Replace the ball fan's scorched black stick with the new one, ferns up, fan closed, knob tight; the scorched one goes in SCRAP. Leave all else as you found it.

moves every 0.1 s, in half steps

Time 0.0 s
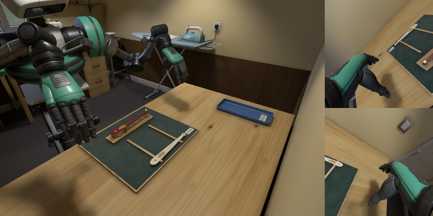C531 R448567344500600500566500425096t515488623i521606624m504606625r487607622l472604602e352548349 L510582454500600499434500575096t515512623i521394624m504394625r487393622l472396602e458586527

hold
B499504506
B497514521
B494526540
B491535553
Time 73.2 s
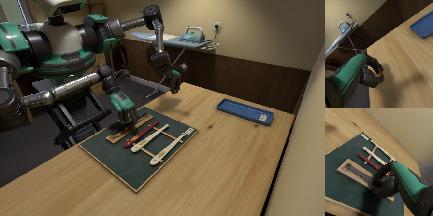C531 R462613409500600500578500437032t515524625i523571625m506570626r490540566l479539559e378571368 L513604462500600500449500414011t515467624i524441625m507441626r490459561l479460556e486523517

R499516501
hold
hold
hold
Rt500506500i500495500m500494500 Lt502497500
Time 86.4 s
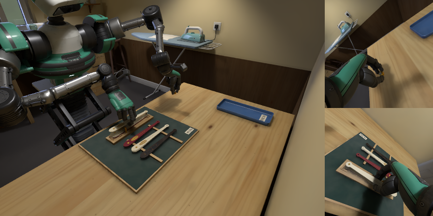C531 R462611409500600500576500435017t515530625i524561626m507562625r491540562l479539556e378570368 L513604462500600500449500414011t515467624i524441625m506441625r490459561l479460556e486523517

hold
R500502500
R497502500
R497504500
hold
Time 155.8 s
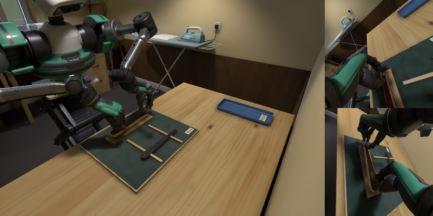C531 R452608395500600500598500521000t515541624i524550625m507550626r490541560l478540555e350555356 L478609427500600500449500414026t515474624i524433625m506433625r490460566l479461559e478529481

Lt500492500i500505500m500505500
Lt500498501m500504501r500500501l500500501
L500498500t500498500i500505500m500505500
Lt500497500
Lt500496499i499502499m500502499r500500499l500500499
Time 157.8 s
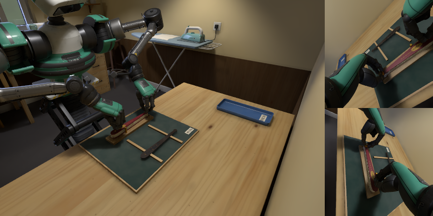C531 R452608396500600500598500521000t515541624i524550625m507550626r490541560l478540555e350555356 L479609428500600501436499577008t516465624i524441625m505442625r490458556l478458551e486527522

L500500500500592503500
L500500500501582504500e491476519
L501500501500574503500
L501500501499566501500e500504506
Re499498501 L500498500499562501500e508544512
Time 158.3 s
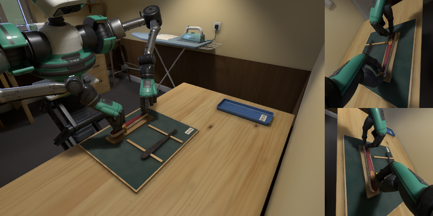C531 R452608395500600500598500521000t515541624i524550625m507550626r490541560l478540555e350556356 L479609428500600500500500600008t516465624i524442625m505442624r490458556l478458551e485524528

L500500500500564500500r500499500e512572511
Re500494500 L500500500500576500500t499489497i499505498m501504498e513584499
L500500500501588501500
L500498500500600503500
L500498500500610503500t497491497i498507498m500503499
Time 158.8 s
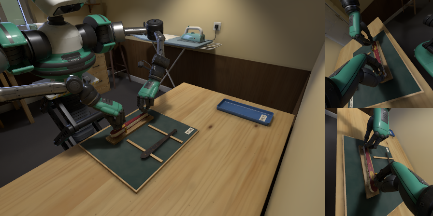C531 R452608395500600500598500521000t515541624i524550625m507550626r490541560l478540555e350555356 L480609427500600501562499579008t518465624i524439625m506443624r490458556l478458551e488540525

L501498499500618503500t496493498i498507498m500501500
L501498499500620500500m500499501
L500500497500592500500t499497499i500504499m500499500e494508413
L500498500500548500500t503501500i501500500
L501498501t503501500i501499500m500499500
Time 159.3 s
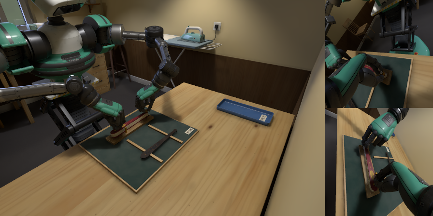C531 R452608395500600500598500521000t515541624i524550625m507550626r490541560l478540555e350555356 L479609427500600500600500510010t516465624i525438626m506443624r490458556l478458551e488545505

Lt502501500i500498500m500498500
Lt501502500i500498500m500497500
Lt500504500i500497500m500496500
Lt500504500i500497499m500496500
Lm500497500r500500501l500500501
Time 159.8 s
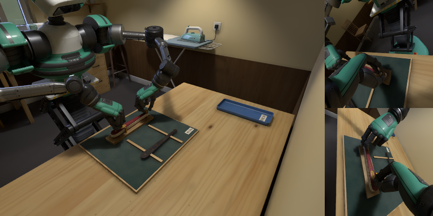C531 R452608395500600500598500521000t515541624i524550625m507550626r490541560l478540555e350555356 L479609427500600500600500509018t517469624i525434626m506439624r490458556l478458551e488545505

Lt499502500i499500500m500497501r500502503l500500502
Lt498502500r500502506l500501503
L500496500t498505500i499498500m500495501r500500504l501502505
L500490500m500495501r500500503l500501503
L500490500r500500502
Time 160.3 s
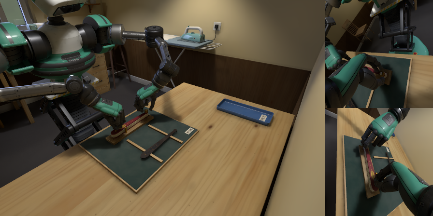C531 R452608395500600500598500521000t515541624i524550625m507550626r490541560l478540555e350555356 L479608427500600500600500509027t516474624i524432625m506433625r490459562l478460556e488545505

Lr500500502l500500502
Lr500500502
L500498500r500500502
Lr500500502l501500501
R499500501 L499500501r500501502l501501502
R499506501 L499506501t500496499i500502499m500502499r500501501l501501501
R499512501 L500510500t500499500i500502500m500501500l500501501
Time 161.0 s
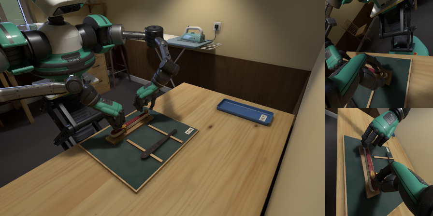C531 R452609396500600500598500521000t515541624i524550625m507550626r490541560l478540555e350555356 L479608427500600500600500509028t515475624i524432625m506432625r490460566l479461559e488545505

R499512501 L500508500t500498500m500502500
R500508500 Lt500495499i500502500m500503499r500499498l500500498
R500506500 Lt500500501i500500501m501500500r500499500l501500500
R500506500 Li500499500m500499500r500500501
Rt501508497i499496499m499496498 Li500499500l500500501
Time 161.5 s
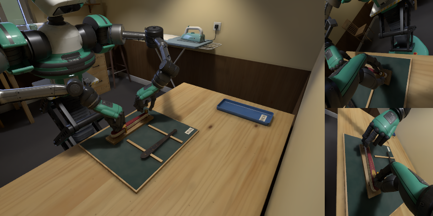C531 R452610396501600500598500521000t515541624i524550625m507550625r490541560l478540555e350556356 L479609427500600500600500509024t515473624i524433626m506433625r490459566l479461559e488545505

Rt501511496i499494498m499495497r500501498l500500498
Rr500501497
Rl500501498
Rr500501498l500501498
Rr500501498 Lt500496500i500503500m500502500
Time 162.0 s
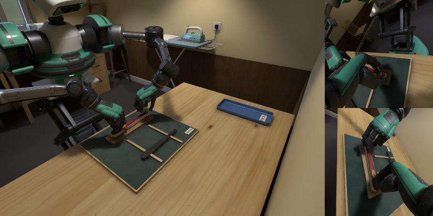C531 R452610396501600500598499521000t515542624i524549625m506549625r490543557l478541552e350556356 L479609427500600500600500509025t515473625i524433625m506433625r490460566l478461559e488545505

Lt500494500i500505500m500504500
Lt500494499i500505500m500504500
Lt500495500i500505500m500504500
Li500505500m500504500
Lt500501500i500501500m500502500
Lt500494498i499502499m500502499r500500499
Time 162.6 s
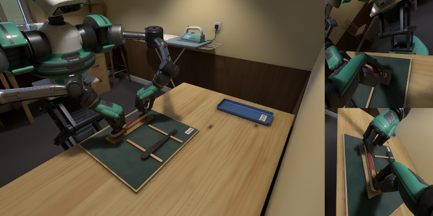C531 R452610396501600500598499521000t515542624i524549625m506549625r490543556l478541551e350556356 L479609427500600500600500509013t515468625i524440626m506439625r490460566l478461559e488545505

Lt501486495i499505498m500504498r500500497l501500497
L500500500500508500500t500491497i499504499m500502499
L501500499500542500500t501490497i499505498m500502499r500500497l501499497
L500500497503582500500t501488496i499507497m500504498r500500497l501499497e482498427
Ri498496498 L500500497503606500500t501487496i499508497r500500497
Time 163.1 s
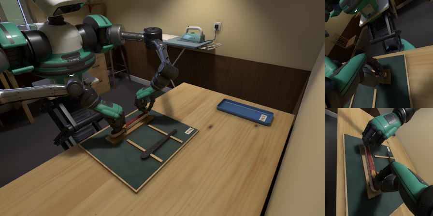C531 R452610396501600500598500521000t515542624i524549625m506549625r490543556l478541551e350556356 L479609427500600500597500474009t517464624i523440625m506441624r490460562l479460555e486546498

L500498497503612500500t500485494i499509497m500505497r500500497l500500498e472490415
L499498499501612501500t498482492i498511496m500506497r500500497l500500498
L500498500501606501500t497486495i498509497m500504499e477484445
L501498501503570500500t498496499i499503499m500501500r500500501l501500500
L503498503501530499500t497502501i501500500m500498501l500500501
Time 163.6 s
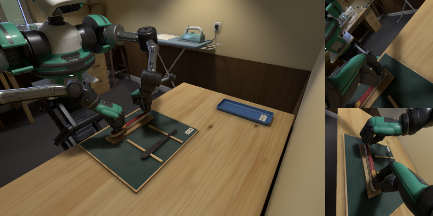C531 R452610395501600500598499521000t515543624i524550625m506549625r490543556l478541551e350556356 L478610426500600500549500413006t523463623i523438625m505445623r490460559l479460553e481543482

Lt496503501i500499500m501496501
Lt496503501i500499500m501495501l500500501
Lt498503500i500498500m500495500
Lm500496500
hold
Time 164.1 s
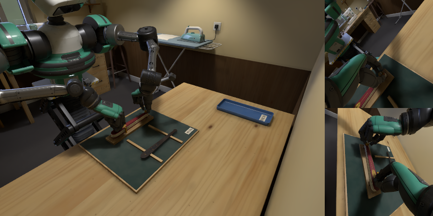C531 R452610396501600500598499521000t515543624i524550625m506549625r490543556l478541551e350556356 L479609427500600500549500413016t519468624i524436625m506437624r490460561l479460554e481543483

Lt498503500i500499500r500500502l500500502
Lt497503500i500499500m500498501r500500503l500500503
Lt497504500i500498500m500497501r500499503
L499494499t498505500i500496500m500495501r500500502
L499490499r500500502l500500502
L500490500t499503500r500500502
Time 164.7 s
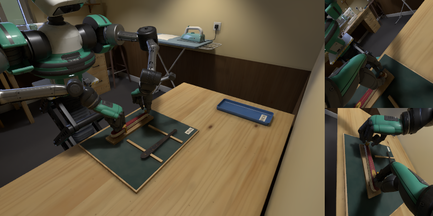C531 R452610396501600500598499521000t515543624i524550625m506549625r490543556l478541551e350556356 L479609427500600500549500413026t516474624i524432625m506433625r490460564l478460558e481543483

hold
Lm500499500
Ll501501501
hold
R499496501t501508497i499496498m500497498 L500494500
R499482501t501502498i500500499m500501499r499500503l500500501 L500482500
R496466496500502500500t500496500i501506500m500506500r500497505l501498505 L500478500500478500500
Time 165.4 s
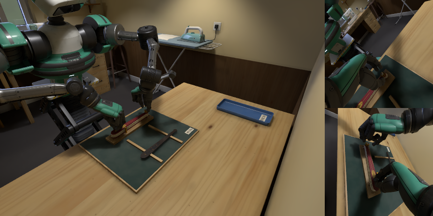C531 R452608396500600500598500521000t515542623i524551625m506551624r490543558l478541552e350556356 L479606427500600500550500413029t515475624i524431625m506431625r490460566l479461560e481542483

R489454488500506500500t500489501i500509500m500511501r500498505l501498507 L499486499499440499500
R474450475500516500500t500493501i501507500m500507501 L499498501499408499500e519508545
R458450460500526500500t500491501i499509501m500509501r500500502l500499504 L500502503499396499500
R446456449500532500500t500496500i499505501m500504500r500500502l500500502 L499502501499394499500e525502572
R441456443500536500500t500492500i499509500m500508500r500500502 L497500500497394500500
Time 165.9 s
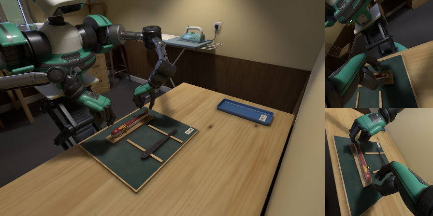C531 R443597387501600500600499502017t515531624i523563626m506563625r490541563l478539559e340551356 L479605427501600500597499474029t515475624i524431625m506431625r490460566l479461560e485543494

R441456443501536501500t500497500i500503500m500503500r500500502 L497500500497394500500e519498593
R441456443500536503500t500492500i500507500m500507500r500500502 L499500501499394501500
R442456445499536501500t500497500i500503500m500503500 L499500501499392501500
R441458443500536500500t500492500i500508500m500508500 L497502503499392499500e502488603
R447460448500532500500t500497500i500503500m500503500 L497502500499394499500
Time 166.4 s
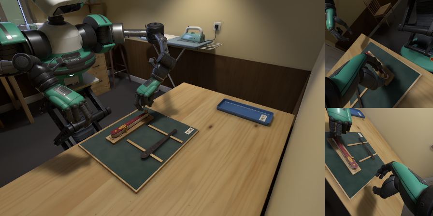C531 R428586372501600500596499471035t515522624i524572625m506572625r490541565l478539560e323545359 L479605427500600501579499561029t515475624i524431625m506431625r490460566l479461560e488542517

R455468457501526501500t500492500i500507500m500507500 L497500500499394499500e492470580
R472478472500518503500t500489500i500510500m500510500 L499500501497398500500
R488490487t500484500i500515500m500515500 L499498501496408498500
Rt500486500i500513500m500514500 L499500499499418499500
R500500500500500500500i500508500 L499500499499422499500
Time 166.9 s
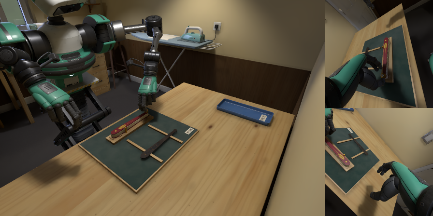C531 R423583368500600500592500461069t515505624i524589626m506589626r490541565l478539560e317543361 L479605427500600500512500599029t515475624i524431625m506431625r490460566l479461560e486535532

L499500499500424500500e498502510
L502498496499426499500e503530506
L510498478499444499500e507538478
L516500456499462499500t500501500i500499500
L525500429500468500500
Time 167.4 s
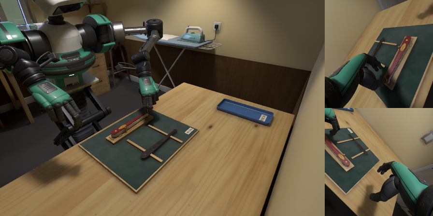C531 R423582368500600500592500461073t515503624i524590626m506591626r490541565l478539560e317543361 L481605421500600500465500594030t515476624i524431625m506431625r490460566l479461560e487539529

L527504414501466499500m500499500
L530502402500462497500
L532502401500462497500t500501500i500499500
L532502401499462499500e487502387
L532500401499462499500m500499500e479502387
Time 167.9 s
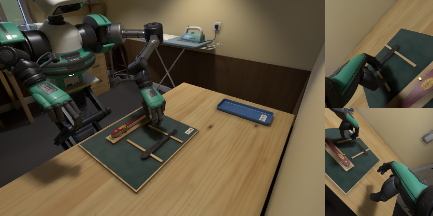C531 R423583367500600500592500461073t515503624i524590626m506591626r490541565l478539560e317543361 L488606397499600500437499578032t515477624i524430625m506430625r490460566l479461560e487541503

L533500403497462497500e470506389
L530504408499464496500e463512396
L522518432500474497500e466516420
L512534460499484499500e476522449
L508542485499492499500e487522477
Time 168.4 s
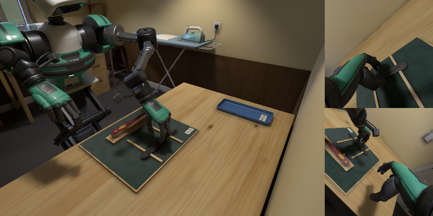C531 R423583367500600500592500461073t515503624i524590626m506591626r490541565l478539560e317543361 L493611380500600500421500561032t515477624i524430625m506429625r490460566l479461560e480544481

L504540496
L501526501
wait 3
L500498500
hold
hold
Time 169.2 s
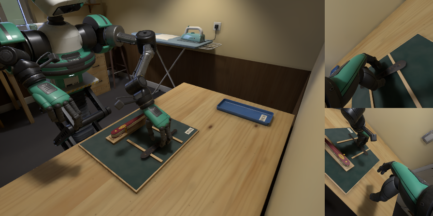C531 R423583367500600500592500461073t515503624i524590626m506591626r490541565l478539560e317543361 L494615380500600500421500561032t515477624i524430625m506429625r490460566l479461560e479547479

L501508501500502500500m500501500
L504516504500504500500t500499500i500502500m500502500
L505520506t500497500m500501500r500500499l500500499
L504514504500502500500t500499500m500501500r499500500l500499500
L501508501t500497500i500502500m500501500l500500499
